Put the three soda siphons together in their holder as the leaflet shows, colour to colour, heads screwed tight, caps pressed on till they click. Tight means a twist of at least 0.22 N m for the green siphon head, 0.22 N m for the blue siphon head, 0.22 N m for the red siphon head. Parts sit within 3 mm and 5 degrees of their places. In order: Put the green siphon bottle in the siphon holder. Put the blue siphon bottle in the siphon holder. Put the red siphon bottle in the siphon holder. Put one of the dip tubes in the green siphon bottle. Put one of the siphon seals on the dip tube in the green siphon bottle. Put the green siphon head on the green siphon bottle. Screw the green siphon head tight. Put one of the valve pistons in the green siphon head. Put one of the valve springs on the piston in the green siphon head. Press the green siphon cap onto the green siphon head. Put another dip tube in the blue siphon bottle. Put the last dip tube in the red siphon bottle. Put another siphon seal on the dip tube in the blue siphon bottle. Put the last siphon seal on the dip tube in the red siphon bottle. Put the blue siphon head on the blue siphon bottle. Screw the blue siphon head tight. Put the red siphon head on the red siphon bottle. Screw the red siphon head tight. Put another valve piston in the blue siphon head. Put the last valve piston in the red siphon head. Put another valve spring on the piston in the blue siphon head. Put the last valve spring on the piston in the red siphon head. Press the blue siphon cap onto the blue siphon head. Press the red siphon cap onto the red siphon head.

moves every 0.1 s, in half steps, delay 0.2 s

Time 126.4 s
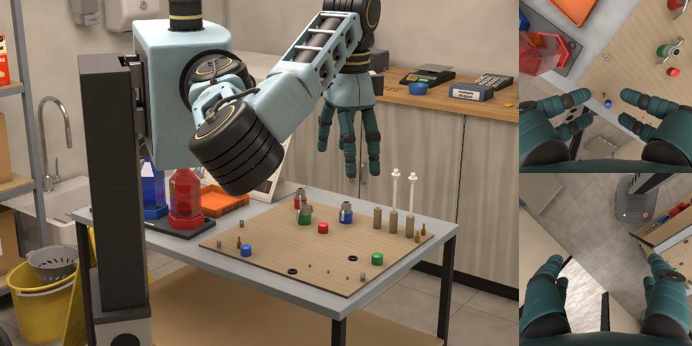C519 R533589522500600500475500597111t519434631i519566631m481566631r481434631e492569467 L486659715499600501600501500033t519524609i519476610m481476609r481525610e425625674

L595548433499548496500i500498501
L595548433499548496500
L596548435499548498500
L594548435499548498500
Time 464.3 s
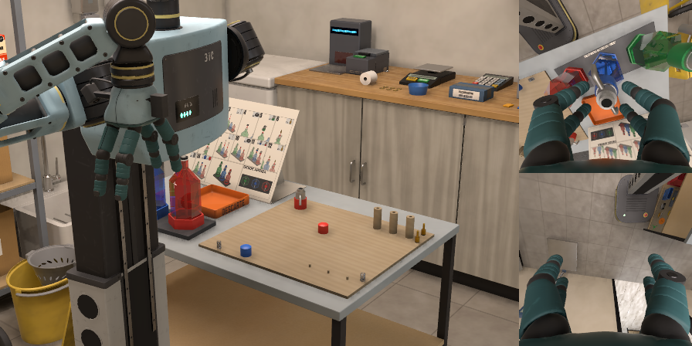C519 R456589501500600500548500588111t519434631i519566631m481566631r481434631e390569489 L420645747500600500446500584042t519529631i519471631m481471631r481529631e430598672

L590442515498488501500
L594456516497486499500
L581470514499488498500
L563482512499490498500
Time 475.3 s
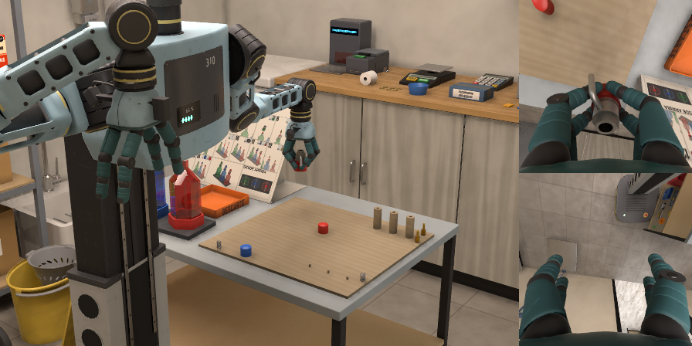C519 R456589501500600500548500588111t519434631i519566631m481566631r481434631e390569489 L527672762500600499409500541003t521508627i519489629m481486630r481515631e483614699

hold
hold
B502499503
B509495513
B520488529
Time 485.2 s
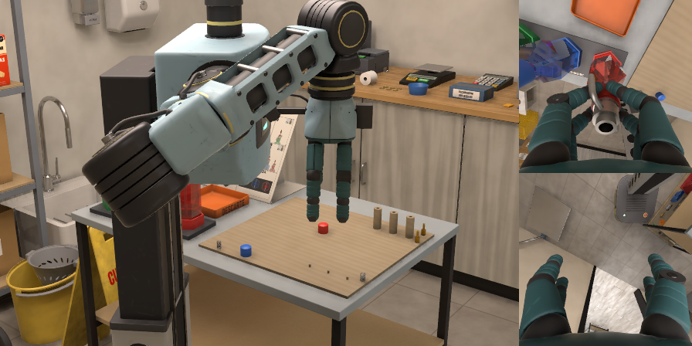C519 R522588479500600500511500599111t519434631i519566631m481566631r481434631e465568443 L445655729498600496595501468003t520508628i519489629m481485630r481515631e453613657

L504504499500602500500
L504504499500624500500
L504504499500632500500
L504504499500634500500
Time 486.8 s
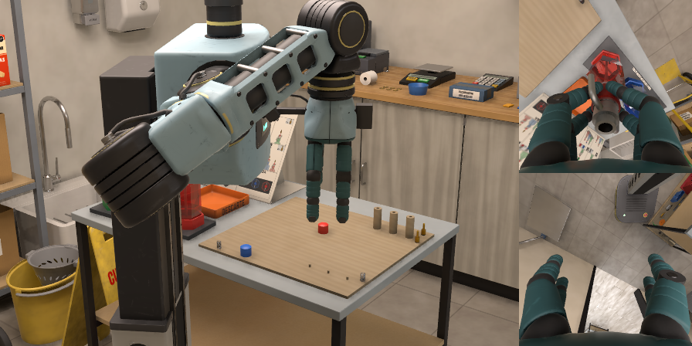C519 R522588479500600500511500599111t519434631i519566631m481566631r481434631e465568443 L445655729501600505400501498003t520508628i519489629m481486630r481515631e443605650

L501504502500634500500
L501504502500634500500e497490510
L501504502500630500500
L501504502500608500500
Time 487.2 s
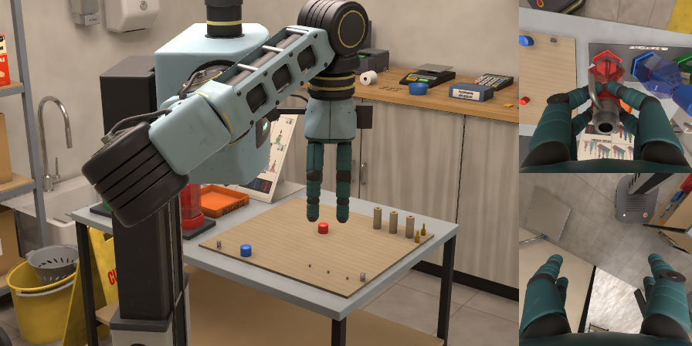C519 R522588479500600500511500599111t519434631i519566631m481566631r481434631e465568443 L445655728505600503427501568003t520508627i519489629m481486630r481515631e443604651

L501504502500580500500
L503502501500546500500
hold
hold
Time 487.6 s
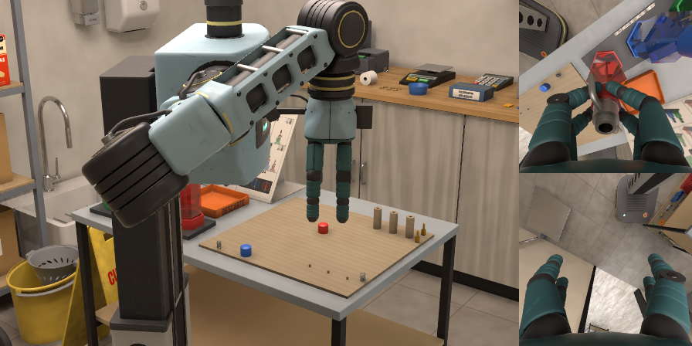C519 R522588479500600500511500599111t519434631i519566631m481566631r481434631e465568443 L445655729506600501470501595003t520508627i519489629m481486630r481515631e441601652

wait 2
L503504501t499489494i500522488m500524488r500475487
Lt500499500i500499500m500499500r500499500
Lt500502500i500498500m500498500r500502500
Lt499504500i500496500m500496500r500504500
Lt499512501i500491501m500491500r500509500
Lt499516502i500487501m500489500r500510500
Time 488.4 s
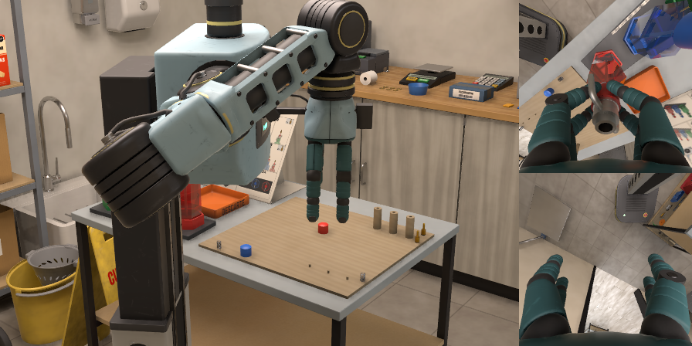C519 R522588479500600500511500599111t519434631i519566631m481566631r481434631e465568443 L445655729506600501473501596007t521509628i519486629m481483631r481517631e441601652

Lt499518503i500488501m500492500r500510500
Lt498510502i500494501m500497500r500503500
L502482499499500504500t499502501
L502452499499500509500r500498500
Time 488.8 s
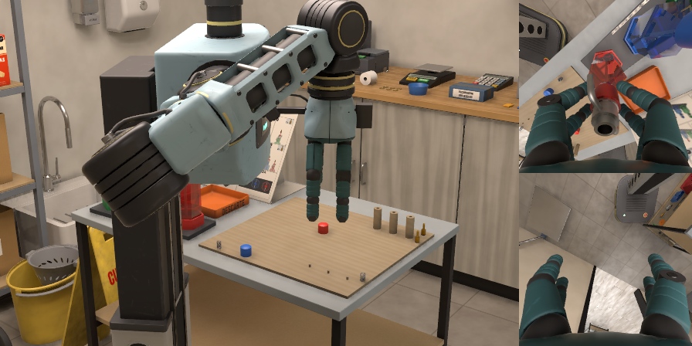C519 R522588480500600500511500599111t519434631i519566631m481566631r481434631e465568443 L445656729505600500473501596036t520527630i519474630m481473631r481528631e441601652

L503430501500500511500
L504428501t500499500
L504446501499492504500
L503468501498476501500
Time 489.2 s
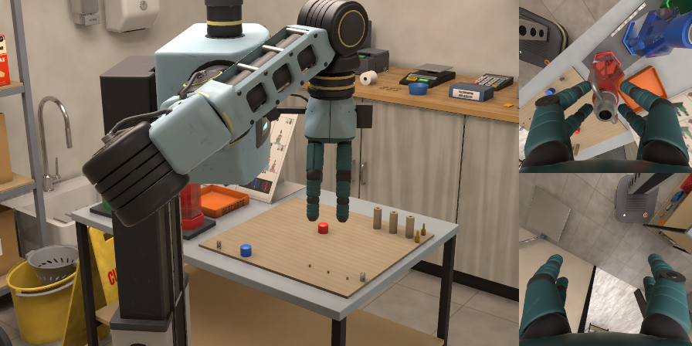C519 R522588480500600500511500599111t519434631i519566631m481566631r481434631e465568443 L445650729502600500473500596037t519527631i519473631m481473631r481527631e440598653

L501488502498448501500
L500496500500410500500e514522504
L500500500500382500500
L502500499500366500500
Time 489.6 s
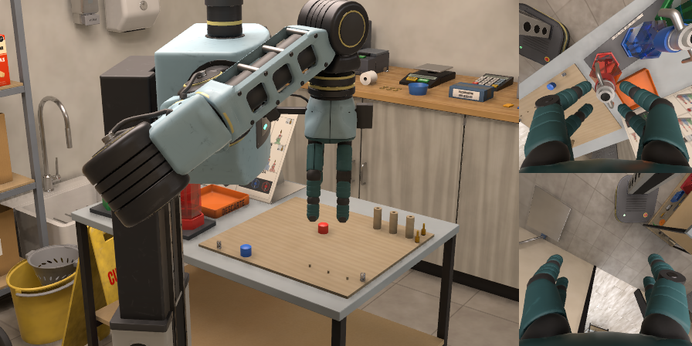C519 R522588479500600500511500599111t519434631i519566631m481566631r481434631e465568443 L445643729500600500456500590037t519526631i519474631m481473631r481526631e440597654

L502500499500360500500
L502500499500358500500
L502500499500358500500e529536509
L502500499498358501500
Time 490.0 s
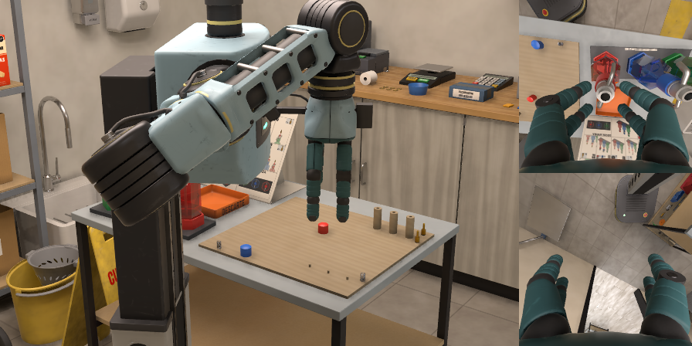C519 R522588480500600500511500599111t519434631i519566631m481566631r481434631e465568443 L445643729500600500406500535037t519526631i519474631m481473631r481526631e443602654

L502500499498358501500
L502502499498358501500
L503500501500360500500
L502500499500360500500e527524510
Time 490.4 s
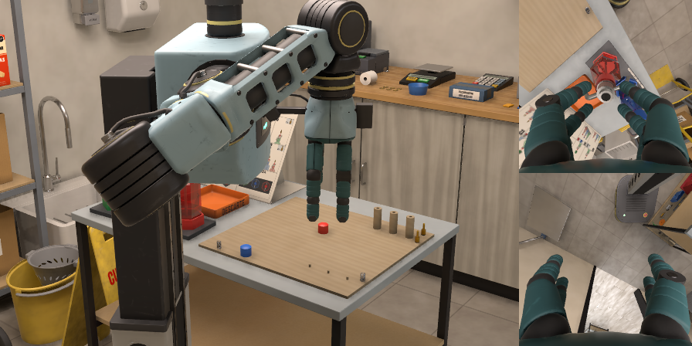C519 R522588480500600500511500599111t519434631i519566631m481566631r481434631e465568443 L445643729500600500410500456037t519526631i519474631m481473631r481526631e448608656

L500500500500360500500e515514505
L500500500498358501500e510508503
L500500500498358501500e505504502
L502500499500358500500e503502501
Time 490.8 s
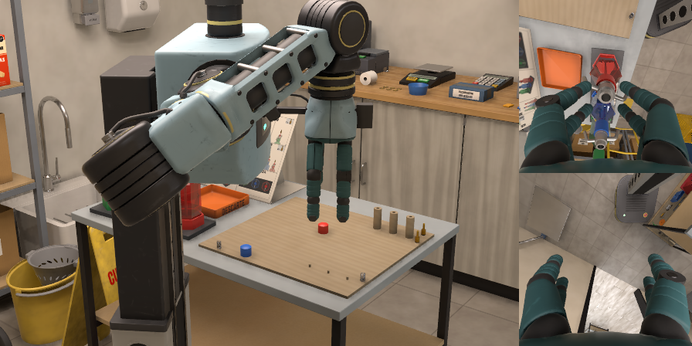C519 R522588480500600500511500599111t519434631i519566631m481566631r481434631e465568443 L445643729501600500461500408037t519526631i519474631m481473631r481526631e452611657

L502500499501360502500e502502499
L502500499501360502500e499500498
L502500499500358500500e497498499
L502498499500358500500e497498499
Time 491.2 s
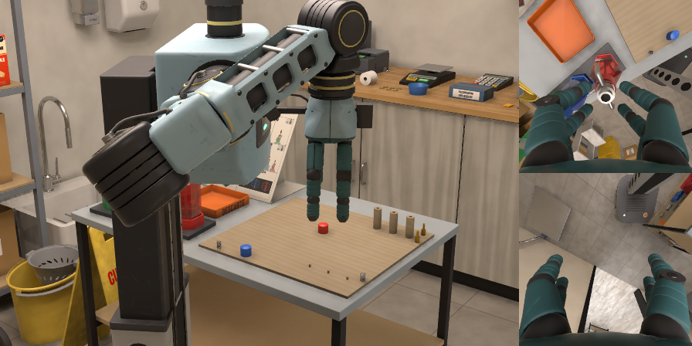C519 R522588480500600500511500599111t519434631i519566631m481566631r481434631e465568443 L445643729500600500549500413037t519526631i519474631m481473631r481526631e452612657

L500498500500358500500e500500500
L500498500500358500500e500500500
L500500500500358500500e497500499
L502500499500358500500e503502501
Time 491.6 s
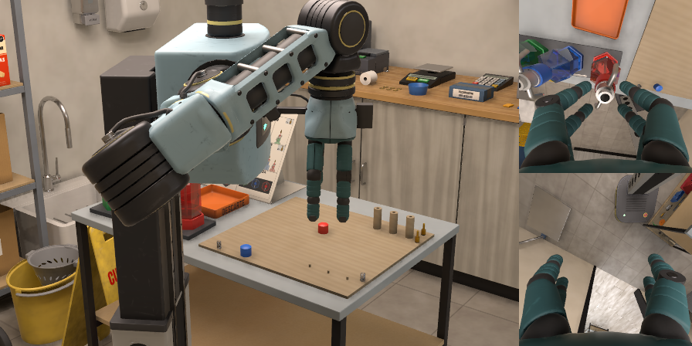C519 R522588480500600500511500599111t519434631i519566631m481566631r481434631e465568443 L445643729500600500594500466037t519526631i519474631m481473631r481526631e452611657

L502500499500376500500e500502500
L502500499500404500500
L502508499498438501500
L502520499e503506497
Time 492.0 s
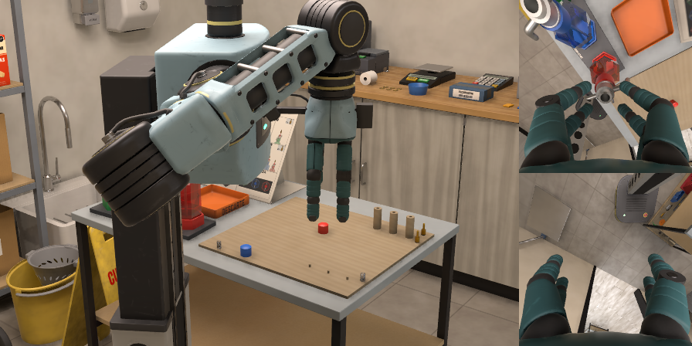C519 R522588480500600500511500599111t519434631i519566631m481566631r481434631e465568443 L445643729501600500586499551037t519526631i519474631m481473631r481526631e452612657

L502538499
L502554499
L502556499
L502546499
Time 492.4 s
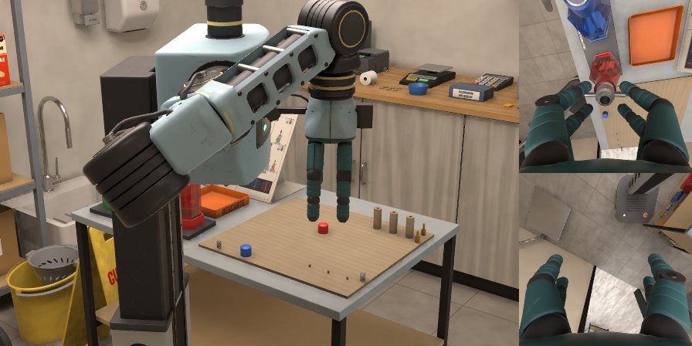C519 R522588480500600500511500599111t519434631i519566631m481566631r481434631e466568443 L445647729500600499574500567037t519526631i519474631m481473631r481526631e453613656

L500528500
L500514500
hold
hold
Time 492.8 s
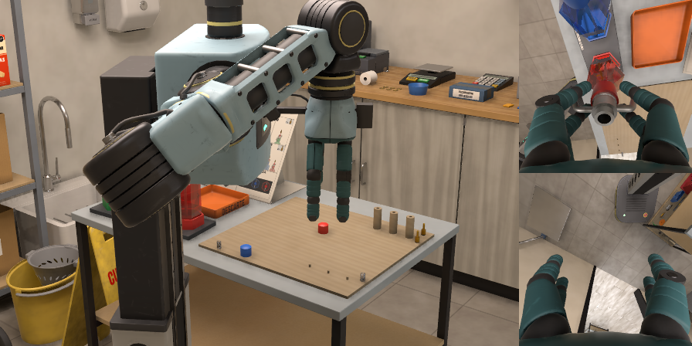C519 R522588480500600500511500599111t519434631i519566631m481566631r481434631e466568443 L445654729501600499575500567037t519526631i519474631m481473631r481526631e454615655

hold
Lt500496500i500505500m500504500r500495500
hold
Lt500496500i500505500r500495500
Lt500496500i500505500m500504500r500495500
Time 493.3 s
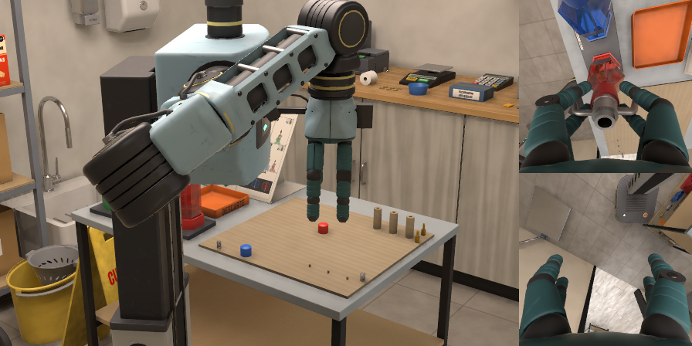C519 R522588480500600500511500599111t519434631i519566631m481566631r481434631e466568443 L445654729500600499575500567035t519526631i519474631m481474631r481526631e454615655

Lt500496500i500505500m500504500r500495500
Lt500496500i500505500r500495500
Lt500496500i500505500m500504500r500495500
Lt500496500i500500501m500504500r500495500
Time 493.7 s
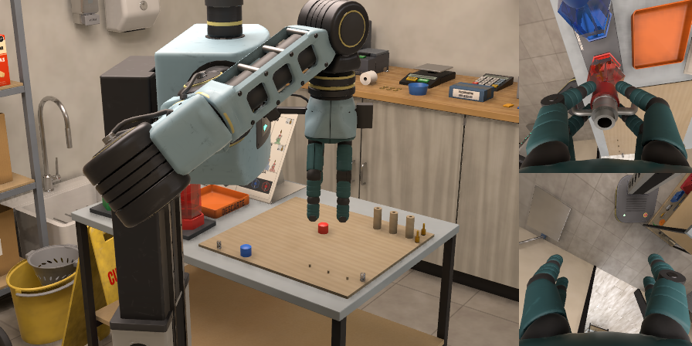C519 R522588480500600500511500599111t519434631i519566631m481566631r481434631e466568443 L445654729500600499575500567022t519520631i519481631m481479631r481519631e454615655

Lt500496501i500499500r500500499
Lt499500500i500502499m500499500r500499499
Lt500489495i500521491m500517493r500481492
Lt500478488i500537479m500534481r500465480
L502500499500502500500t500476487i500537477m500536479r500464478
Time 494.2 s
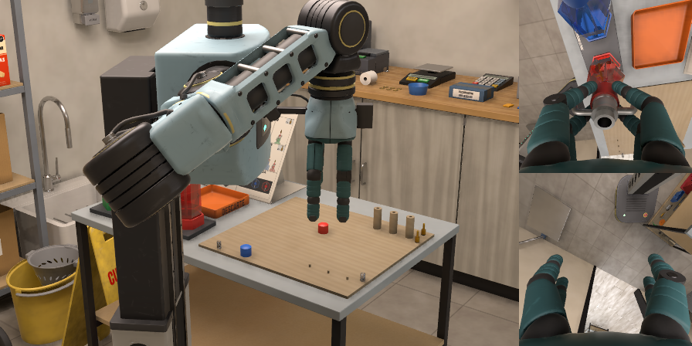C519 R522588480500600500511500599111t519434631i519566631m481566631r481434631e466568443 L445654729500600499575500567018t519516631i519482631m481481631r481516631e454615655

L502500499500514500500t499480490i500533481m500531483r500468481
L502500499502534499500i500533480m500531482r500467480
L502500499502572499500t499480490i500534479m500531481r500467479
L502500499502606499500t499479489i500535478m500532480r500466478
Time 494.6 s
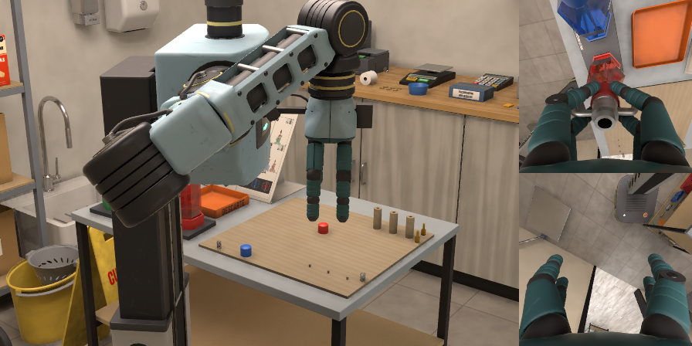C519 R522588480500600500511500599111t519434631i519566631m481566631r481434631e466568443 L445655729500600499577500564012t519513629i519485630m481485630r481513630e454614655

L500500500500628500500t499478488i500537476m500534478r500464476
L500500500500636500500t499475485i500540471m500538473r500461471
L502500499500640500500t499473484i500542468m500540471r500459468
L503500501502640499500
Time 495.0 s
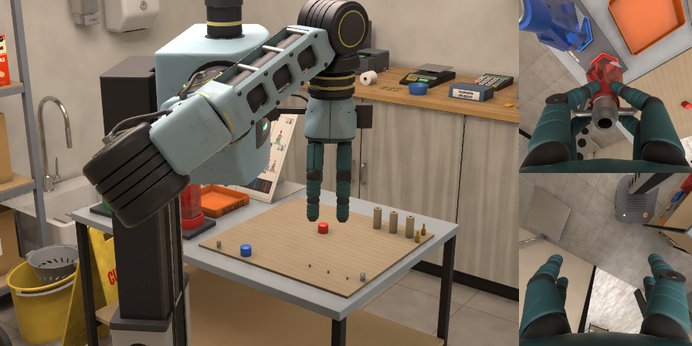C519 R522588479500600500511500599111t519434631i519566631m481566631r481434631e466568443 L445655729500600499599500510011t519513629i519486630m481486630r481513630e449610654

L503500501501640497500
L503500501501640497500
L502500499499640498500e484478497
L502500499500642500500e493490498
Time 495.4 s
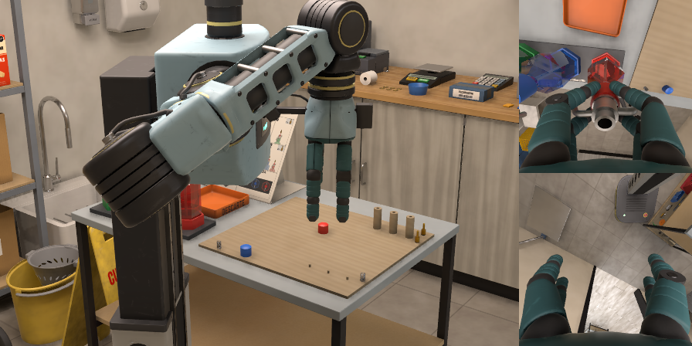C519 R522588479500600500511500599111t519434631i519566631m481566631r481434631e466568443 L445655729500600500576500435010t520512629i519486630m481486630r481513630e444605653

L503500501500642500500e500498500
L503500501499642498500e500498500
L503500501499640498500e501500502
L502500499499640498500e498498501
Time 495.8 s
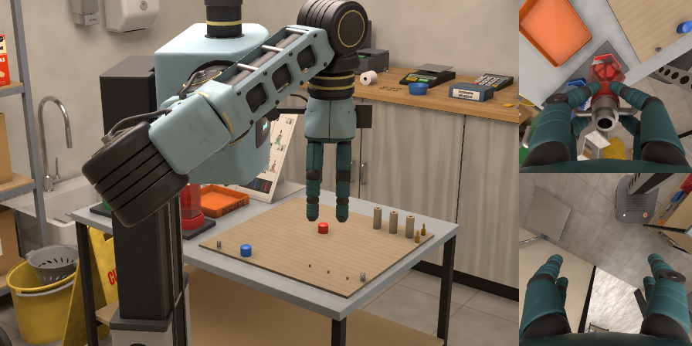C519 R522588480500600500511500599111t519434631i519566631m481566631r481434631e465568443 L445655729499600500506500400010t520512629i519486630m481486629r481513630e443604653

L502500499500640500500e500500500
L502500499500640500500e503502501
L503500501500642500500e501500502
L503500501500642500500e501502502
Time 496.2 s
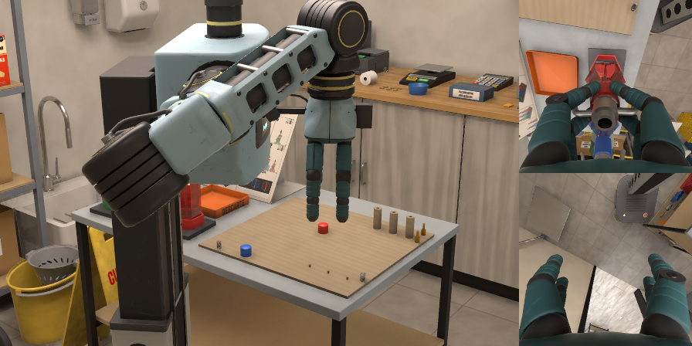C519 R522588480500600500511500599111t519434631i519566631m481566631r481434631e465568443 L445655729500600500432500427010t520512629i519486630m481486629r481513630e443604653

L502500499500642500500e499498503
L502500499498640501500e501500502
L502500499498640501500e499496503
L502500499500640500500e503502503
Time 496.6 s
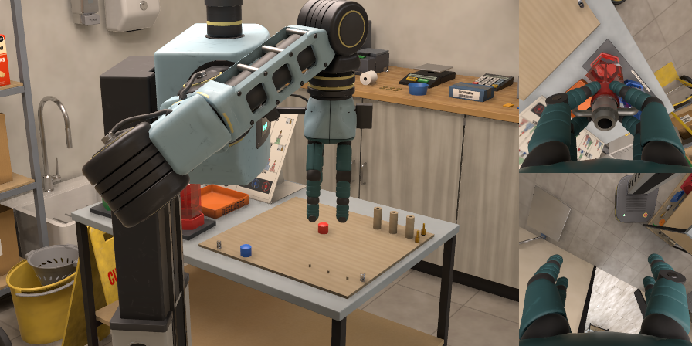C519 R522588479500600500511500599111t519434631i519566631m481566631r481434631e465568443 L445655729500600501400500499010t520512629i519486630m481486629r481513630e443604653

L502500499500640500500
L504500499500636500500e494490500
L502500499501612502500
L502500499501582502500
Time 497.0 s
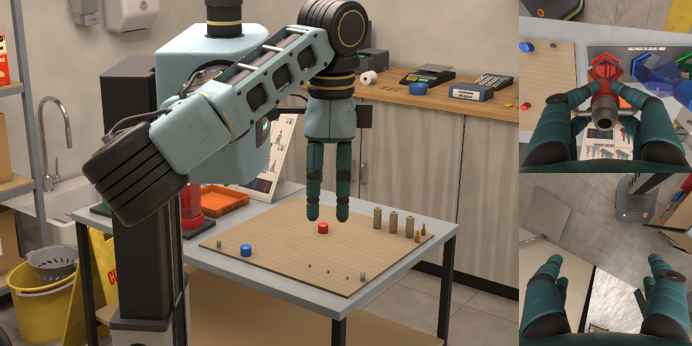C519 R522588480500600500511500599111t519434631i519566631m481566631r481434631e465568443 L445655729501600500430501572010t520512629i519486630m481486629r481513630e443603653

L502500499500546500500
hold
hold
Lt498475485i501542468m501539470
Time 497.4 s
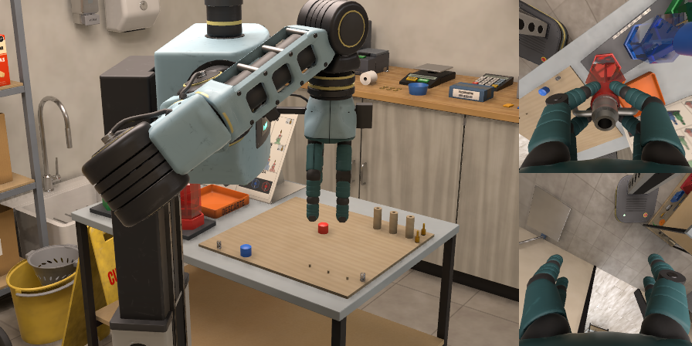C519 R522588480500600500511500599111t519434631i519566631m481566631r481434631e465568443 L445655729501600500469500595010t520512629i519486630m481486629r481513630e442601653

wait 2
Lt499486494i501524488m501523489r501476488
Lt501500500i500499500m500501500r500501500
Lt500502500i500498500m500498500r500502500
Lt500503500i500496500m500496500r500503500
Lt499509500i500491500m500491500r500509500
Lt499511501i500490500m500489501r500511500
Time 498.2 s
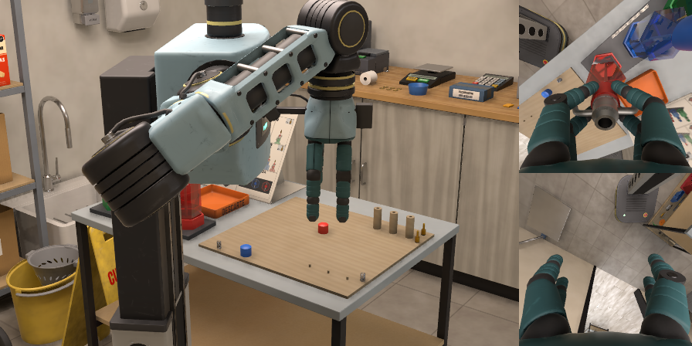C519 R522588479500600500511500599111t519434631i519566631m481566631r481434631e465568443 L445655729501600500470500595017t520516630i519483631m481483630r481516630e442601653

Lt499510501i500491500m500492501r500510500
Lt499504501i500496500m500496500r500504500
L500484500i500499500m500499500
L500458500i500501500
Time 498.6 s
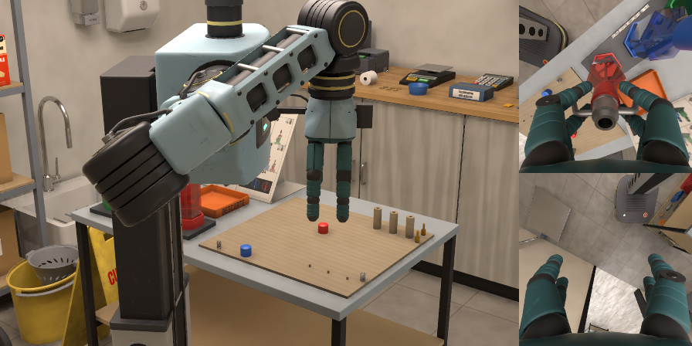C519 R522588480500600500511500599111t519434631i519566631m481566631r481434631e465568443 L445655729501600500470500595037t519527631i519473631m481474631r481527631e442601653

L500438500
L502434499
L502448499500492500500
L503470501500478500500
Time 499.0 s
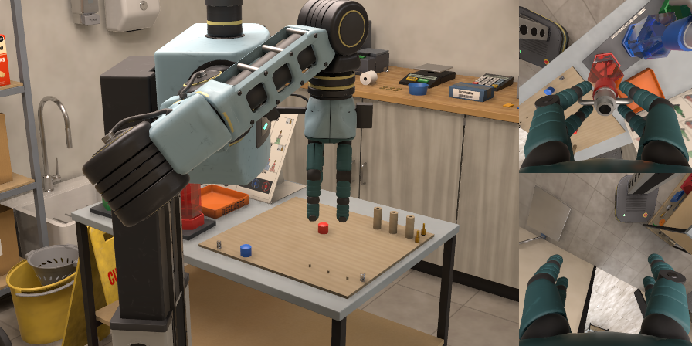C519 R522588480500600500511500599111t519434631i519566631m481566631r481434631e465568443 L445649729501600500470500595036t519526631i519474631m481474631r481526631e441599653

L503488501500448500500
L503496501498412501500
L502500499498382501500e518528504
L502500499498368501500
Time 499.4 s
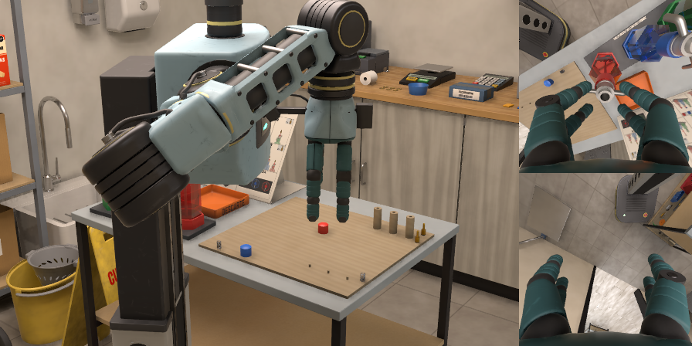C519 R522588479500600500511500599111t519434631i519566631m481566631r481434631e465568443 L445644729500600500448500585036t519526631i519474631m481474631r481526631e440598654

L502500499500362500500
L502500499500362500500
L502500499500362500500
L502500499498362501500e531534510
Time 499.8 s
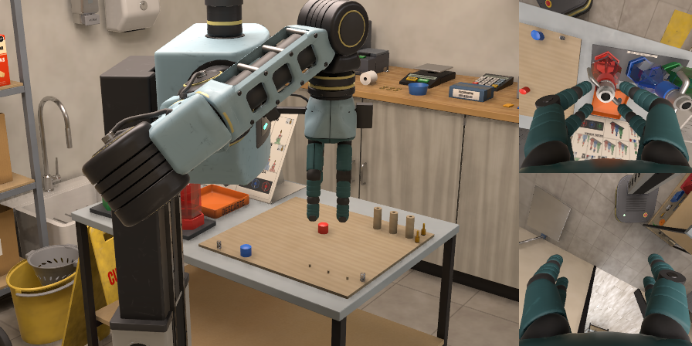C519 R522588480500600500511500599111t519434631i519566631m481566631r481434631e465568443 L445643729501600500403501524036t519526631i519474631m481474631r481526631e444604654

L500500500498362501500
L500500500498360501500
L503500501501360502500
L503500501501362502500e524522509
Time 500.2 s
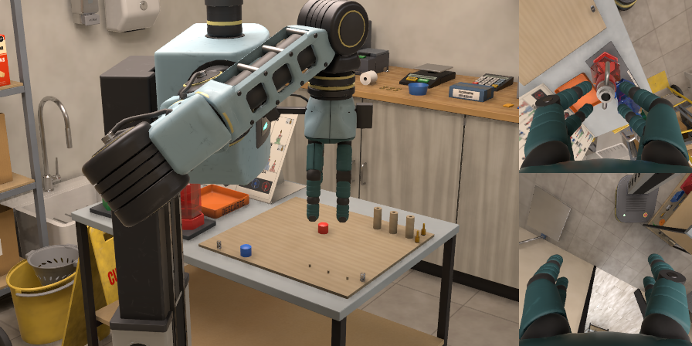C519 R522588479500600500511500599111t519434631i519566631m481566631r481434631e465568443 L445643729501600500410501456036t519526631i519474631m481474631r481526631e448608655

L502500499500362500500e512510504
L502500499500362500500e503502501
L502500499500362500500e503500501
L500500500500362500500e501500502
